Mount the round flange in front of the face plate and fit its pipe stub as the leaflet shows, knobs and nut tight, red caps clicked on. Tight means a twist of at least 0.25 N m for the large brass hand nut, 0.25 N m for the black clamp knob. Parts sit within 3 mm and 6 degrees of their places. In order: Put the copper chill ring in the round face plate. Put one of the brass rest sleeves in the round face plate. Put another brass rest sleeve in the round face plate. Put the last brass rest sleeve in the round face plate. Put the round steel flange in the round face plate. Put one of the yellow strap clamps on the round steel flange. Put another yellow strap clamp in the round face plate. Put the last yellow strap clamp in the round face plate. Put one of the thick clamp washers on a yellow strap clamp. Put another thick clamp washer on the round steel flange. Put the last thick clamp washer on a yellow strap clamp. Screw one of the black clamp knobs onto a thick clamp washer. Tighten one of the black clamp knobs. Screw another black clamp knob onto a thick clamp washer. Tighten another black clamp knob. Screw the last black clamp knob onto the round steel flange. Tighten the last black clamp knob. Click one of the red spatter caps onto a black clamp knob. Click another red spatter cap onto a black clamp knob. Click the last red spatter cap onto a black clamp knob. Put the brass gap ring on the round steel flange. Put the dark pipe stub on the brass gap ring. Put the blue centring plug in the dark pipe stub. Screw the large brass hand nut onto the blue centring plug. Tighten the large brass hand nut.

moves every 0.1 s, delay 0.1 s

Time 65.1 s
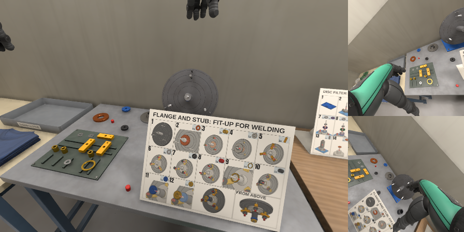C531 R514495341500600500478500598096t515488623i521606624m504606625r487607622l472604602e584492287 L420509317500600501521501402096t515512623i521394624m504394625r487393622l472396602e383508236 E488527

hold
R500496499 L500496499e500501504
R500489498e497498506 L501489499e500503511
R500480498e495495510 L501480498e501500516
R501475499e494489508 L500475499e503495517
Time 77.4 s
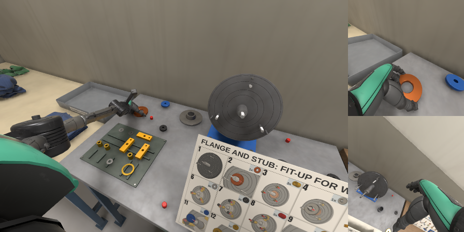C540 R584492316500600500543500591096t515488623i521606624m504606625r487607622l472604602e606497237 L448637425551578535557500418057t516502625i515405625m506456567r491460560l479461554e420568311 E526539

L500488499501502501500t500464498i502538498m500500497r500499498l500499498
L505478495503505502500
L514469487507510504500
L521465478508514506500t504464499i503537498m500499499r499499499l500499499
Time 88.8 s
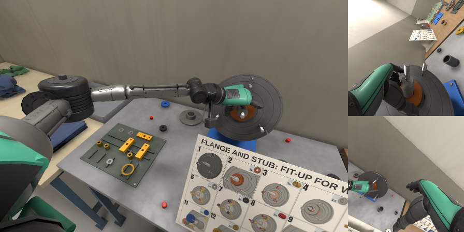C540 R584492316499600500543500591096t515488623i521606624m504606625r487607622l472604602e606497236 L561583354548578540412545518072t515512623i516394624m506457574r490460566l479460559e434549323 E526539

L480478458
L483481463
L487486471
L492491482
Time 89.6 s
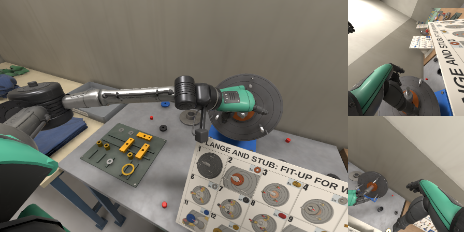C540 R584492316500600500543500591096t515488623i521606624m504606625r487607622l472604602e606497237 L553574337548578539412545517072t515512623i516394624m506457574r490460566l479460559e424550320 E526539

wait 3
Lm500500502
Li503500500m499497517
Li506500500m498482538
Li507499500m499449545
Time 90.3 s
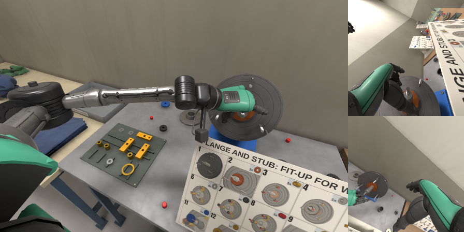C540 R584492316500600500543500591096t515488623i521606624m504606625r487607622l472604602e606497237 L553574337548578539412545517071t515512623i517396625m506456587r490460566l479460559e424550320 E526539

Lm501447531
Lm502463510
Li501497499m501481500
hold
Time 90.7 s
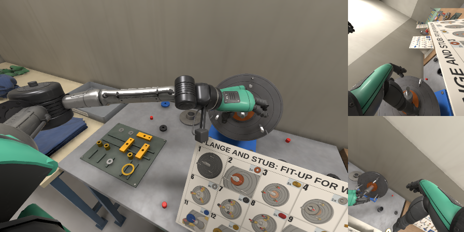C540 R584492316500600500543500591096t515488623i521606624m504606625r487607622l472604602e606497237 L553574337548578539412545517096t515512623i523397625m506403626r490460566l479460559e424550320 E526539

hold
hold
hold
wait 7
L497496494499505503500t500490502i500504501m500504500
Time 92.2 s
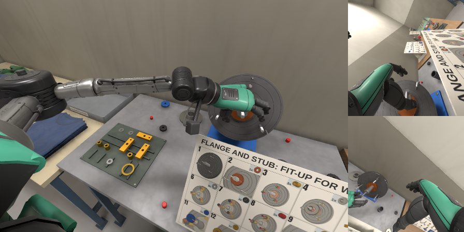C540 R584492316500600500543500591096t515488623i521606624m504606625r487607622l472604602e606497237 L549572333547583531413538530075t515495625i523407626m506405625r490460566l479460559e423544321 E526539

L467506508497518505500t500487500i500511500m500512500
L458515512497517505500t500493500i500511500m500512500
L453522512498517507500t500497500i500512500m500511500
L451526510499516509500t500498500i500505500m500505500
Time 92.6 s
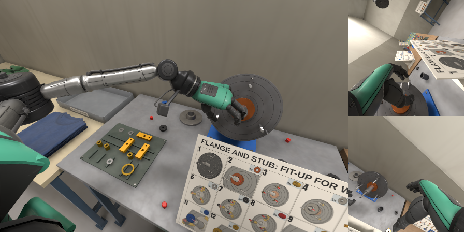C540 R584492316500600500543500591096t515488623i521606624m504606625r487607622l472604602e606497236 L535575335546587517419532550049t515484625i523420626m506420625r490460566l479460559e416544317 E526539

L451527509499515510500i500504500m500503500
L451528509499514511500m500502500e489499493
L451529509499514511500t501489498i500507499m500507499r500500498l500500499e491498494
L451529508499514511500t500498500i500502500m500501500r499500500l500501500e493499495
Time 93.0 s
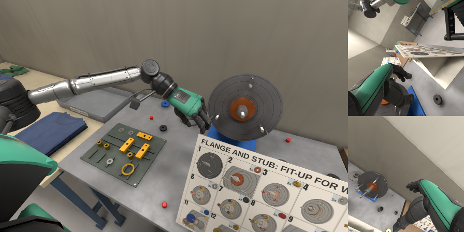C540 R584492316500600500543500591096t515488623i521606624m504606625r487607622l472604602e606497237 L512588339535594507429521568038t515479624i523427625m506427625r490460565l479460559e409545313 E526539

L451529508500514511500t500501500i500499500r500500501
L451529508500514511500l500500501
L451529507500514512500
L451530507500514512500t500501500m500499500
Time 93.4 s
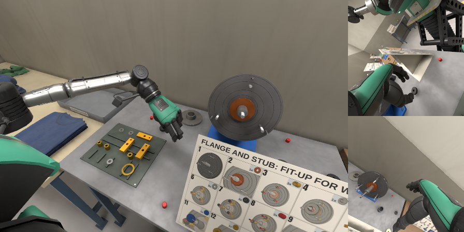C540 R584492316500600500543500591096t515488623i521606624m504606625r487607622l472604602e606497237 L492600342522598501442512581039t515480624i523426625m506426625r490460566l479461560e407546311 E526539

L451530507500514511500
L451530507500514511500
L451530507500514512500
L452529507500514512500e502501501
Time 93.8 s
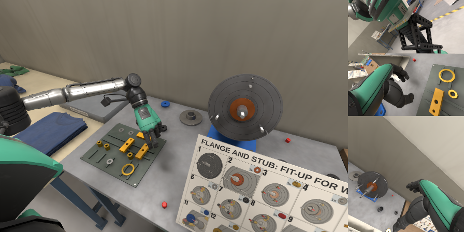C540 R584492316500600500543500591096t515488623i521606624m504606625r487607622l472604602e606497237 L471612344507600499458504591040t515480624i523426625m506426625r490460566l479461560e406548310 E526539

L454528507500513511500
L461524506500511509500
L470520504500508508500
L481515503501505505500
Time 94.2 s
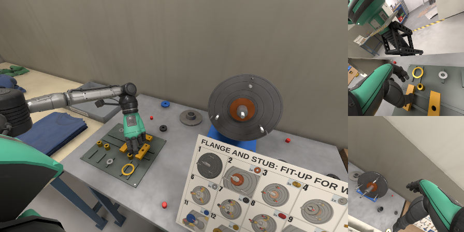C540 R584492316500600500543500591096t515488623i521606624m504606625r487607622l472604602e606497236 L455622347495600498472501596040t515480624i523426625m506426625r490460566l479461560e407549311 E526539

L489511501501503503500
L495506500500502502500
L498502500
hold
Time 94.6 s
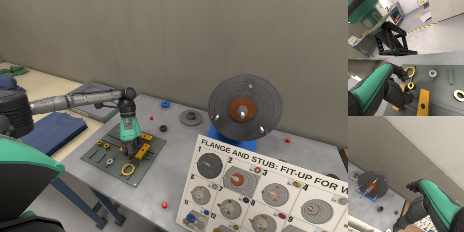C540 R584492316500600500543500591096t515488623i521606624m504606625r487607622l472604602e606497237 L452626347492600499475500597040t515480624i523426625m506426625r490460566l479461560e408550311 E526539

L499500500
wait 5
L501500500
hold
hold
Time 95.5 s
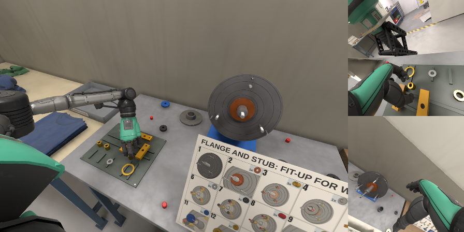C540 R584492316500600500543500591096t515488623i521606624m504606625r487607622l472604602e606497237 L452626347492600499475499597040t515480624i523426625m506426625r490460566l479461560e408550311 E526539

hold
L500506495t500495500i500505500m500505500
L501513491
L501517492i500505500m500505500
L501517497t500496500i500505500m500505500
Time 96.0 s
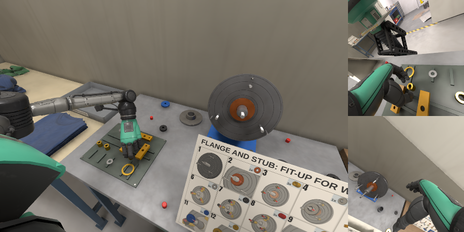C540 R584492316500600500543500591096t515488623i521606624m504606625r487607622l472604602e606497237 L452629345492600499475499597031t515476624i523430625m506430625r490460566l479461560e408551310 E526539

L500512500i500505500m500505500
L500506500t500496500i500505500m500505500
Lt500496500i500505500m500505500
L500500500t500496500i500505500m500505500
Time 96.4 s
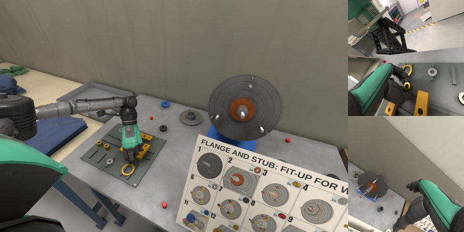C540 R584492316500600500543500591096t515488623i521606624m504606625r487607622l472604602e606497236 L452634345492600498475499597021t515472624i523436625m506436625r490460566l479461560e409552311 E526539

Lt500496500i500505500m500505500
Lt500499500i500501500m500501500
Lt501490497i499504498m500504498r500500499l500500499
Lt502480494i499508497m500508496r500500497l501500497
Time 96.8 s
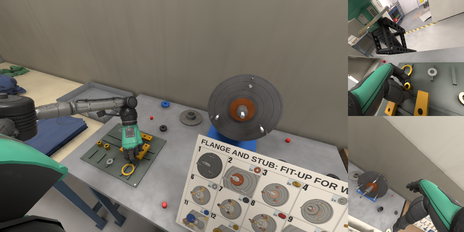C540 R584492316500600500543500591096t515488623i521606624m504606625r487607622l472604602e606497237 L452634345492600499475499597017t515471625i524439626m506439626r490460566l479461560e409552311 E526539

Lt502475490i498512495m500511494
Lt502477491r500500497l501499497
L500498499t502476491i498514495m499513494r500500497
L500489500501500499500r500500497l500500498
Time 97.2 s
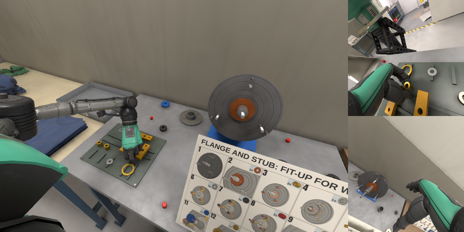C540 R584492316500600500543500591096t515488623i521606624m504606625r487607622l472604602e606497236 L452634345492600499475499597013t516468624i524440625m506440625r490460562l479460556e409552311 E526539

L503479501503500498500m499512495r500500497l500500498
L512470503507498496500
L523466506511497494500i497512496r500499497l500499498
L534467510514496492500
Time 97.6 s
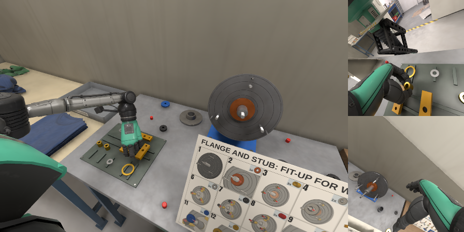C540 R584492316500600500543500591096t515488623i521606624m504606625r487607622l472604602e606497236 L456624346496600506474493596013t516468624i525441625m505440625r490460559l479460554e404548308 E526539

L541472513515496492500e499490501
L545477514516496491500i497513495r499499498l500499498e503493504
L547479514516496491500e505495505
L547481513516496491500
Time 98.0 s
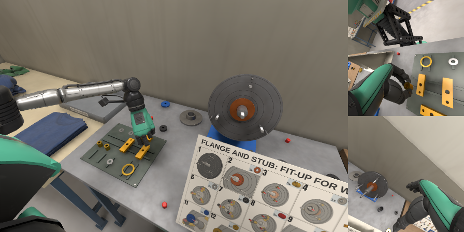C540 R584492316500600500543500591096t515488623i521606624m504606625r487607622l472604602e606497237 L473613352507596528467476591013t516468624i524440625m505440625r490459557l478459551e405545310 E526539

L548481512516496491500r500498499
L549482508517496490500
L549482504517497490500
L549481499517497490500
